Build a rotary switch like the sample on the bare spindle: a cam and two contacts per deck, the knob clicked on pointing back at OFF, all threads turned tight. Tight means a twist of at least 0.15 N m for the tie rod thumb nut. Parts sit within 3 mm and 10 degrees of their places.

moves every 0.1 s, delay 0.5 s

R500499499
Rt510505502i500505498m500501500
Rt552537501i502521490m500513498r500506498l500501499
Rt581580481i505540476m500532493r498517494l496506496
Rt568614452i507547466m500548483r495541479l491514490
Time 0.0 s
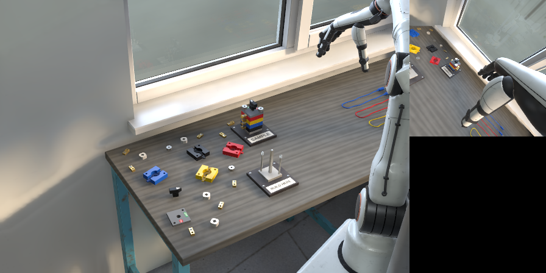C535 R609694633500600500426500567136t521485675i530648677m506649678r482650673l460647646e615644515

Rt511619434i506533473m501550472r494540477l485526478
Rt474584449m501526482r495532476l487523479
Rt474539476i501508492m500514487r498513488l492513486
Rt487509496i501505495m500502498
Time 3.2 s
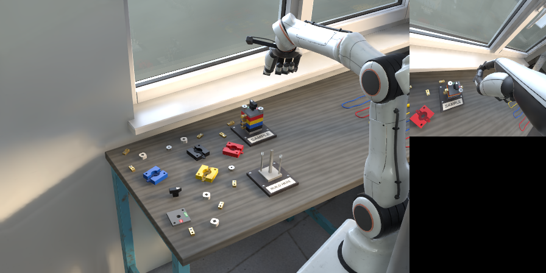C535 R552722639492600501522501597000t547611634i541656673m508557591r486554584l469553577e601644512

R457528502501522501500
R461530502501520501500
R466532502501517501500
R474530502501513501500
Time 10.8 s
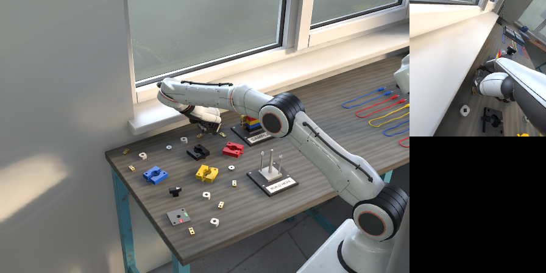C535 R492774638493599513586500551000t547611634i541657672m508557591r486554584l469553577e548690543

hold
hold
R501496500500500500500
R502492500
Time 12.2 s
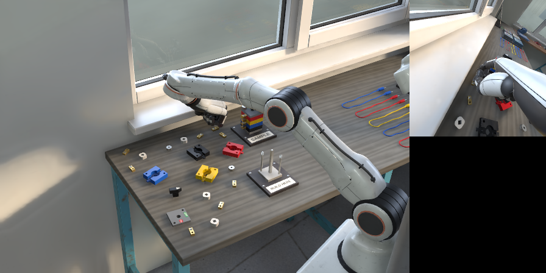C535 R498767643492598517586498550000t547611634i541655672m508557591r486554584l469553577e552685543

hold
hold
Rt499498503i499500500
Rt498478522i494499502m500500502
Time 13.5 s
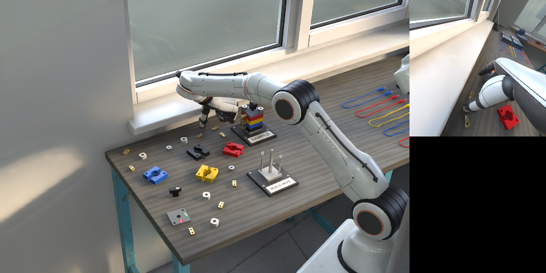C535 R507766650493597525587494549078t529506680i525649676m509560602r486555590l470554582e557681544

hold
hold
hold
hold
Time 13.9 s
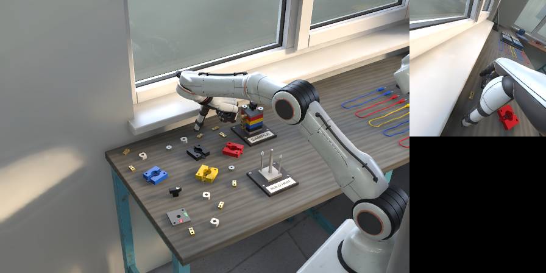C535 R507766650493597525587494549099t522485675i521649676m509562605r486556592l469555584e557681544

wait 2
Rt500503501i500496501
Rt500511502i500487502
R501499500t500516501i500483501
Rt500513500i500486500
Rt500510500i500488500
Rt500511500i500487500
Rt500513500i500486500
Rt500511500i500487495
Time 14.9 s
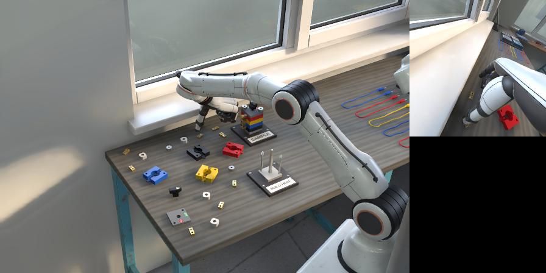C535 R507766650493597525587494549087t521492677i522638678m509562605r486557593l469555585e557681544

Rt500510500i500488486
Rt500509495i502488480
Rt500510488i502490485
Rt501509483i501497493
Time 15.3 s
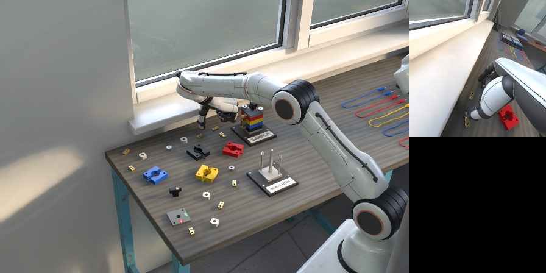C535 R507766650493597525587494549062t522508677i522620678m509562605r486557593l469555585e557681544

Rt500503491i500497499
Rt501504490
Rt501505493i500497500
hold
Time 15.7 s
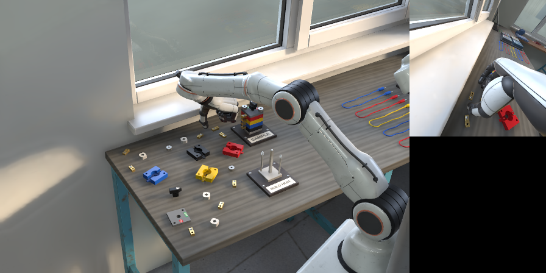C535 R507766650493597525587494549038t522522674i523601660m509562605r486557593l469555585e557681544

Rt500503499
Rt500503500
hold
Rt501502500
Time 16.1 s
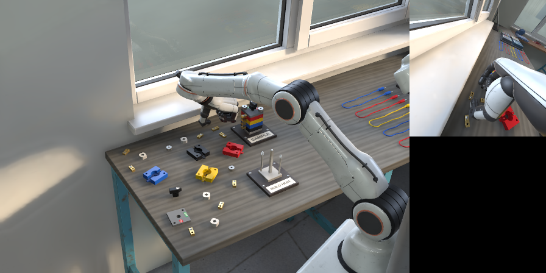C535 R507766650493597525587494549028t523530658i524597657m509562605r486557593l469555585e557681544

hold
hold
hold
R500500500
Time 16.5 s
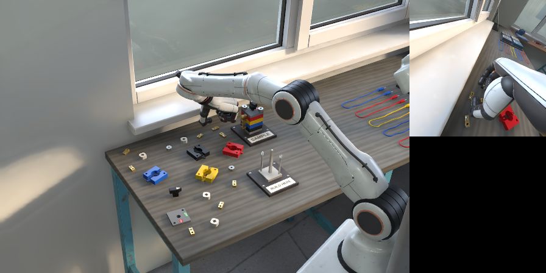C535 R507766650493597525587494549023t523535655i524596657m509562605r486557593l469555585e557681544

hold
R501500499
R501499499
hold
R500500500
hold
R501500499
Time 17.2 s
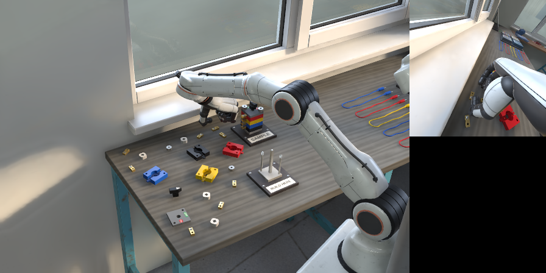C535 R507767651493597524587494549022t524536655i524596657m509562605r486557593l469555585e557681544

hold
R501500500
R501500500500499500500
hold
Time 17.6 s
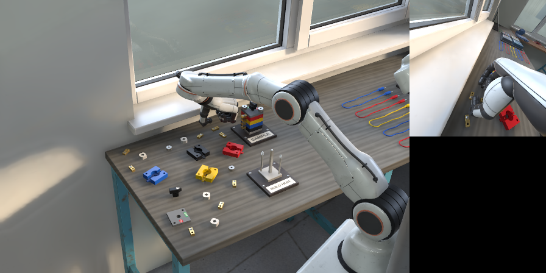C535 R507767651493597525587494549022t524536655i524596657m509562605r486557593l469555585e556681544

R500499499
R500500499
hold
R501500500
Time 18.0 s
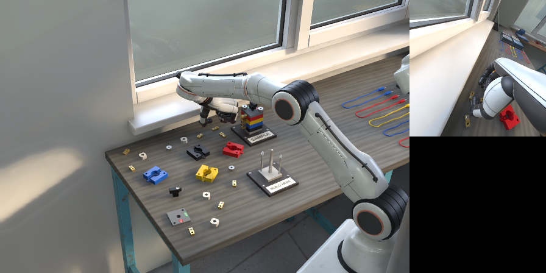C535 R507767651493597525587494549022t524536655i524596657m509562605r486557593l469555585e556681544

R501500500
hold
R501500499
hold
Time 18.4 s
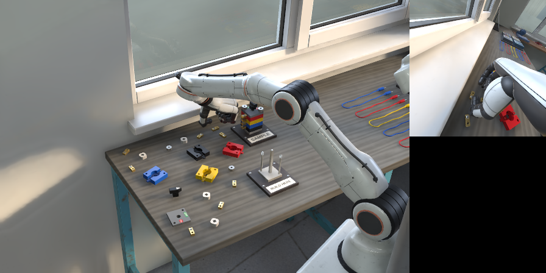C535 R507768650493597524587494550022t524536655i524596657m509562605r486557593l469555585e557681544

hold
R500499500
R500501500
R501502499
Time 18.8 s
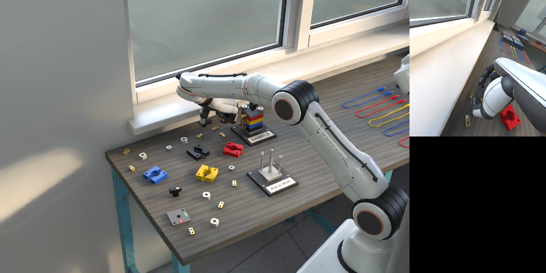C535 R507768651493597524587494550022t524536655i524596657m509562605r486557593l469555585e556681544

R501503499
R500503500
R500504500500499500500
R500503499
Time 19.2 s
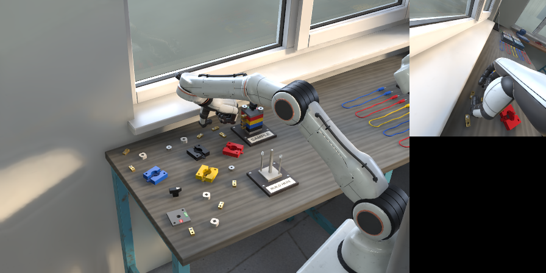C535 R507768651492597524587494550022t524536655i524596657m509562605r486557593l469555585e556681544

R501503499
R501502499
hold
hold
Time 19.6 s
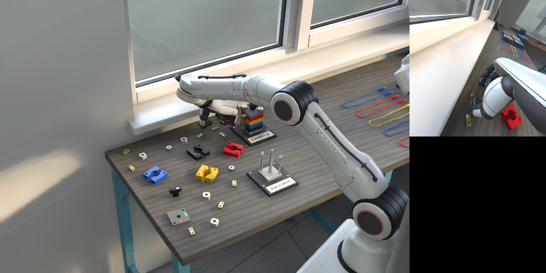C535 R507770651493597524587494550022t524536655i524596657m509562605r486557593l469555585e556682544

R500500500
hold
hold
R501498499
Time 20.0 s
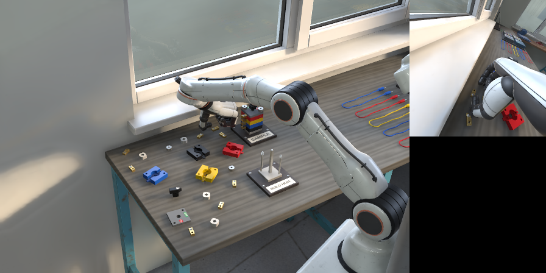C535 R507772650492597524586494550022t524536655i524596657m509562605r486557593l469555585e556682545

hold
hold
hold
hold
R500503501
